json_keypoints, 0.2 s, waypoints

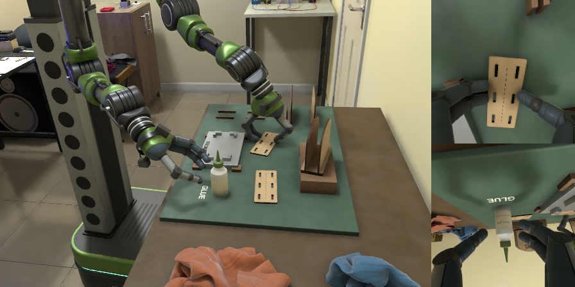R 492 -485 78, 82 7 -57, -8 100 1, 52, tips 0 -35 145, 12 34 146, -12 34 146. L 613 -218 14, 0 0 -100, 98 -20 0, 40, tips 0 29 129, 12 -28 130, -12 -28 130. Base. Camera 737 -1186 561, -24 84 -49, 97 25 -5
{"right": {"points": [394.0, -493.5, 146.9, 494.9, -520.8, 78.0, 489.2, -449.6, 78.5], "thumb": [0.0, -34.9, 145.5], "index": [11.5, 33.7, 146.5], "middle": [-11.5, 33.7, 146.5]}, "left": {"points": [613.0, -218.6, 133.9, 642.4, -224.2, 13.9, 583.8, -212.1, 13.9], "thumb": [0.0, 28.9, 128.6], "index": [11.5, -28.0, 130.4], "middle": [-11.5, -27.9, 130.3]}, "base": [0.0, 0.0, 0.000]}

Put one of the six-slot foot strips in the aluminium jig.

{"right": {"points": [393.7, -493.3, 147.1, 494.6, -520.8, 78.3, 488.9, -449.3, 78.7], "thumb": [0.0, -34.9, 145.0], "index": [11.5, 34.7, 146.5], "middle": [-11.5, 34.7, 146.5]}, "left": {"points": [611.8, -218.1, 145.6, 633.7, -222.1, 25.6, 589.9, -213.1, 25.7], "thumb": [0.0, 25.4, 127.8], "index": [11.5, -25.6, 129.4], "middle": [-11.5, -25.5, 129.3]}, "base": [0.0, 0.1, 0.000]}
